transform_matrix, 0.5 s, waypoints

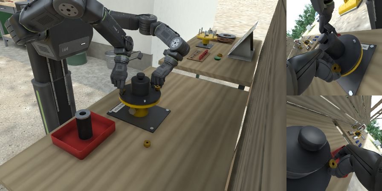R 451 -53 136, 0 0 -100, 40 -92 0, 12, tips 12 23 104, 14 56 105, 5 38 53, -9 35 47, -18 35 43. L 565 63 135, 0 -1 -100, 41 91 -1, 12, tips 12 -23 104, 12 -58 105, 5 -38 53, -8 -34 48, -18 -34 43. Base. Camera 906 -682 572, -42 75 -51, 86 51 4
right matrix: 0.917 0.398 0.003 0.451 0.398 -0.917 -0.001 -0.053 0.003 0.002 -1.000 0.136; gripper: 0.012; thumb: 0.012 0.023 0.104; index: 0.014 0.056 0.105; middle: 0.005 0.038 0.053; ring: -0.009 0.035 0.047; little: -0.018 0.035 0.043
left matrix: -0.912 0.411 -0.003 0.565 0.411 0.912 -0.006 0.063 0.000 -0.007 -1.000 0.135; gripper: 0.012; thumb: 0.012 -0.023 0.104; index: 0.012 -0.058 0.105; middle: 0.005 -0.038 0.053; ring: -0.008 -0.034 0.048; little: -0.018 -0.034 0.043
base: 0.000 0.000 0.000

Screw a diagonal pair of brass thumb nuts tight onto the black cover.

right matrix: 0.236 0.972 0.003 0.450 0.972 -0.236 -0.001 -0.054 0.000 0.003 -1.000 0.137; gripper: 0.016; thumb: 0.012 0.019 0.105; index: 0.013 0.060 0.105; ring: -0.008 0.034 0.047
left matrix: -0.879 -0.477 -0.002 0.564 -0.477 0.879 0.007 0.063 -0.002 0.007 -1.000 0.136; gripper: 0.016; thumb: 0.012 -0.020 0.104; index: 0.013 -0.060 0.105; middle: 0.005 -0.037 0.053; little: -0.018 -0.033 0.043
